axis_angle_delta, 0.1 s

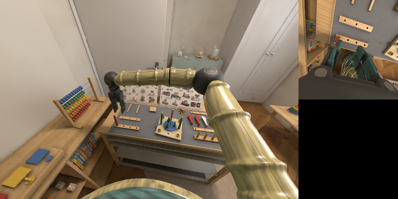R 573 373 213, 0 -1 -100, 12 -99 1, 43. Base. Camera 133 24 700, 76 22 -61, 28 -96 0

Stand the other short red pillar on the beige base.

position: -1.1 3.5 -1.2; rotation: 0.83 -0.55 0.01 0.4
base: 0.0 0.0 0.0
